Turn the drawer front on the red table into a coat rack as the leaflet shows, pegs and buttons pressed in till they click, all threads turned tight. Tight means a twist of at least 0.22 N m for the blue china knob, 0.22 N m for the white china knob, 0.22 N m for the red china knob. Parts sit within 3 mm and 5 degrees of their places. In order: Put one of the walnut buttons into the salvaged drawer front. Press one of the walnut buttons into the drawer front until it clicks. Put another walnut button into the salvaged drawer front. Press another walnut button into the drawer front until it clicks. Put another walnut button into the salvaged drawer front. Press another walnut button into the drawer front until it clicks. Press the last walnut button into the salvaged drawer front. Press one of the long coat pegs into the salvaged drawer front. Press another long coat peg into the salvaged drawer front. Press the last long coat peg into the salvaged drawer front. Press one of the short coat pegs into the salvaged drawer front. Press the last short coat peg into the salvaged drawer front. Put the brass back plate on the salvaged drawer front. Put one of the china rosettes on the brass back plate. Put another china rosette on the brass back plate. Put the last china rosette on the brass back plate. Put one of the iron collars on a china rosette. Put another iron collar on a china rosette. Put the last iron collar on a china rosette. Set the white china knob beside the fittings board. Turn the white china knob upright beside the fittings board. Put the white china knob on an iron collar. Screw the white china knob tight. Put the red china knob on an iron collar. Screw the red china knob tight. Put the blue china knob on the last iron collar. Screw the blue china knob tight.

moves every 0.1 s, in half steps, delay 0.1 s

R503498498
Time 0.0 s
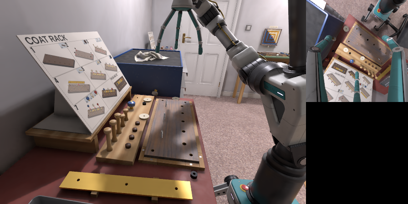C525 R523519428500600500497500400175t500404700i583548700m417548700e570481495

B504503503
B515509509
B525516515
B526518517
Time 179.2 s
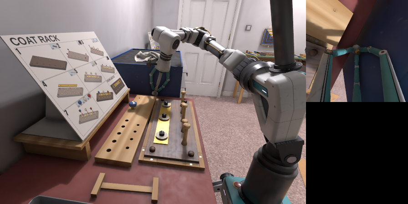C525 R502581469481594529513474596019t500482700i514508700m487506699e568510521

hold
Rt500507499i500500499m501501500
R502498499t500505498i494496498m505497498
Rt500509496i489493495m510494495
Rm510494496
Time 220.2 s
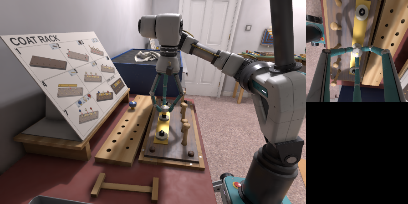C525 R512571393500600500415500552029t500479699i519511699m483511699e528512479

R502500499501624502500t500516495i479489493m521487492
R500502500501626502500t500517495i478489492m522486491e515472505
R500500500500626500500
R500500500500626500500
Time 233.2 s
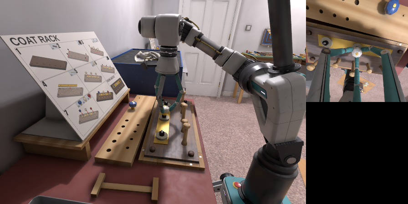C525 R512571393501600500559499581029t500479698i518510699m482510699e536496478

R502498499501634502500t500516495i479490492m522487491
R502496499500634500500t500514496i481491493m520489492e522464494
R502496499500634500500t500515495i479490492m522487491
R502496499501634502500t500516495i478489492m523486491
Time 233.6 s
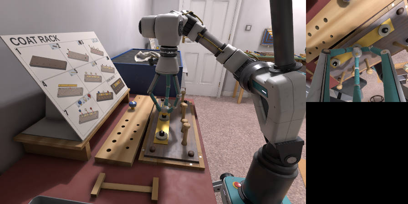C525 R512571393500600500598500522028t500479698i517510699m482510699e538491477

R502496499501634502500
R502496499501634502500
R502496499500634500500e513480494
R502496499500634500500e502498503
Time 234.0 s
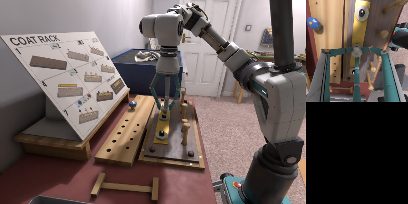C525 R512571393500600500576500435028t500479698i517511699m482510699e544483475

R502496499500626500500
R502496499501588502500t500510498i485493495m516490494
R502496499501544502500t500511497i483492494m517489493
Rt500512496i481490493m520487492
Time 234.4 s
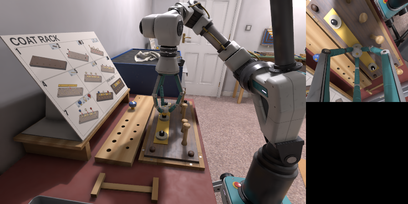C525 R512571393500600500519500402029t500479698i518511699m482511699e545481474

Rt500511497i483492494m517489493
Rt500510498i484492495m516489494
Rt500508498i487494496m513491495
Rt500503499i496498499m505497499
R502498499500496500500t500500499i501500500m499500500
Rt500499500i501500500m499500500
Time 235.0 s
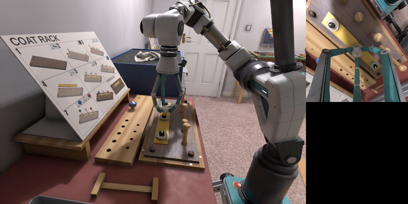C525 R511571393500600500516500401030t500479699i519511700m482511700e545481474

R502498499500486500500t500498500i501501500m499501500
R501498497502450499500t500497500i502501500m498501500
R501498497502408499500t500497500i503501500m497501500
R502498496500380500500t500499500
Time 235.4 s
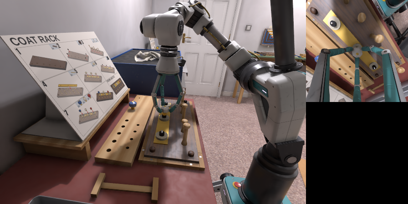C525 R511571393500600500534500406036t500476698i521513700m479512700e543484475

R503498498500370500500t500499501i502501500m498501500
R503498498500368500500t500498501
R502498499500366500500e474546511
R501498497500366500500
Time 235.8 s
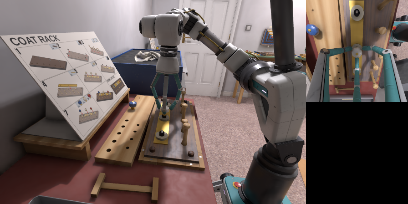C525 R512571393500600500591500459041t500474699i523514700m477513700e537493478

R502498499501366502500t500499500
R501498497501366502500
R502498499500366500500e482540509
R503498498500366500500
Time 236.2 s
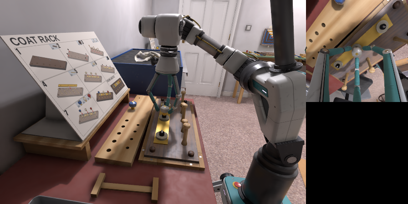C525 R511571393500600500596500530041t500473699i523514700m477513700e535498479

R503498498500366500500
R502498496500366500500
R501498497500368500500e483536499
R501498497500368500500
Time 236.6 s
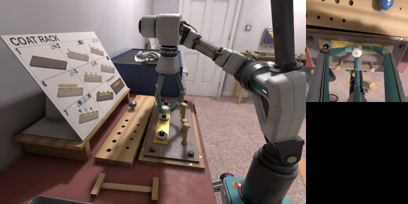C525 R512571393500600500533500594041t500473699i523514700m477513700e531506479

R502498499501366502500
R502498499500366500500e487534501
R502498499500366500500
R502498496500366500500
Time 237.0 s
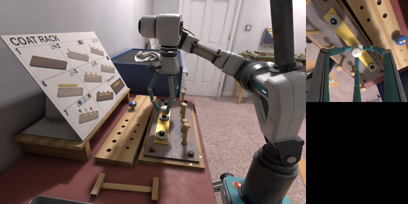C525 R511571393500600500463500593041t500473699i523514700m477514700e529510479

R502498496500366500500e488530496
R501498497500366500500
R502498499500366500500e494522501
R502498499500366500500e499506503
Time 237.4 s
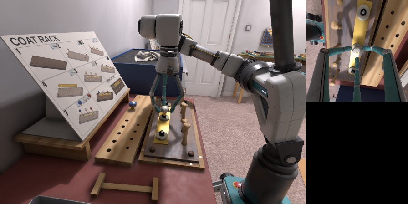C525 R511571393500600500407500535041t500473699i523514700m477513700e527515478

R502498499501374502500t500503500i497498500m503498500
R502496496501414502500t500505500i495497500m505497500e500500500
Rt500505500m505497500
R501498497502492499500t500505500i495497500m505497500
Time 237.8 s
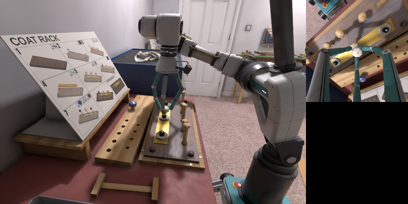C525 R512571393500600500407500463036t500476699i521512700m479512700e526516478

R502498499500512500500t500501500i498498499m502499499
R502498499500550500500t500507497i490494496m510494496
R502500499500592500500t500514495i481489493m519489493
R503498498500620500500t500519494i475487491m523486491e510478505
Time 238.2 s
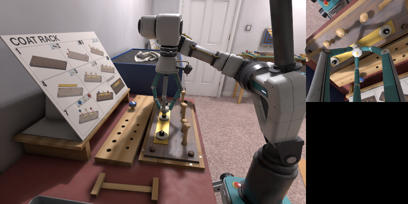C525 R511571393500600500403500475031t500478699i520511700m482511699e527515478

R503498498500632500500
R502498496500634500500i476488491m521486492
R501498497500634500500t500517495e514470503
R501498497500634500500m521485491
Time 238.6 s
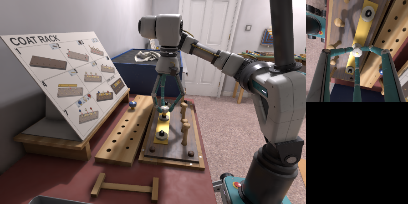C525 R512571393500600500415500552029t500479699i519510699m483511699e529510479

R501496497501634502500
R502498499500634500500
R502498499500634500500e515470502
R502498499500634500500
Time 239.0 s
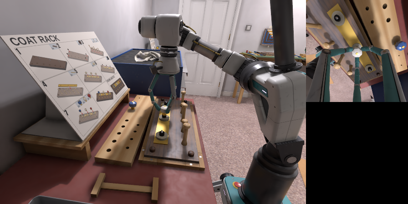C525 R512571393500600500480500598029t500479699i519510699m483511699e532504479

R502496499501634502500
R502498499501634502500e519466500
R500498500500634500500
R500498500500634500500
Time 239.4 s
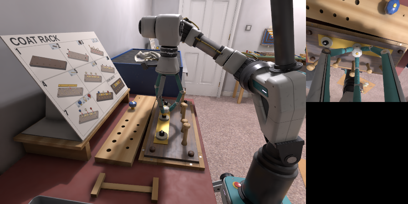C525 R512571393500600500559500581029t500479699i518510699m482510699e535497478

R500498500500634500500e521462492
R502498499501634502500
R502498499501634502500
R502498499500634500500
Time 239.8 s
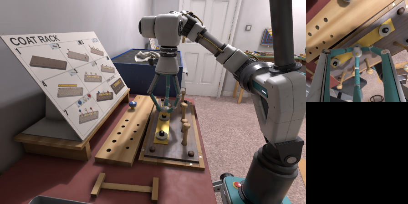C525 R512571393500600500599500512029t500479699i518511699m482510699e539490477

R502498499500634500500e525460487
R502498499500634500500
R502496499500634500500e514480492
R502498499500634500500e497504499
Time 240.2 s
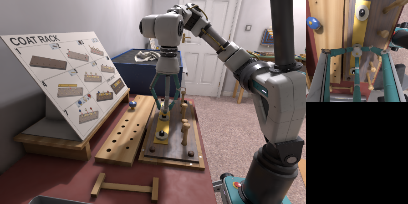C525 R512571393500600500576500435029t500479699i518511699m482510699e544483475

R502498499500626500500i476489491m522485491
R502498499500588500500
R502496499500544500500
R502498499500514500500
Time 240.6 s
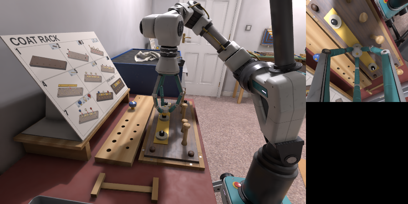C525 R511571393500600500522500402029t500479699i518511699m482510699e544482475

hold
hold
R502498499500498500500t500512497i482490494m517488494
R502496499500496500500t500504499i494497498m506496498
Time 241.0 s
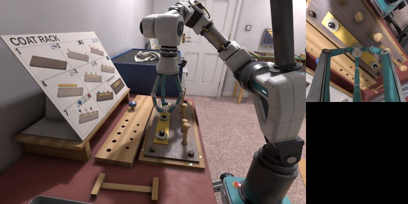C525 R511571393500600500516500401029t500479699i518512699m482510699e544482475

R502498499502494499500t500499500i501500500m499500500
R502498499502488499500t500499500i501501500m499501500
R503498498500450500500t500498500i501500500m499501500
R503498498500408500500t500498500i502500500m499501500
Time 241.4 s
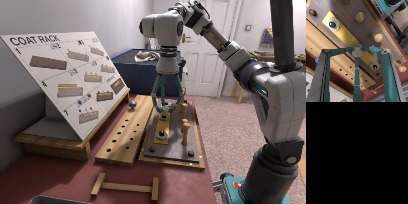C525 R511571393500600500522500402034t500478699i520513700m480512700e543483475

R502498499500380500500t500497500i503501500m498501500
R501498497500370500500t500498500
R501498497500368500500m498501500
R501498497501366502500t500499500i501500500e476542510
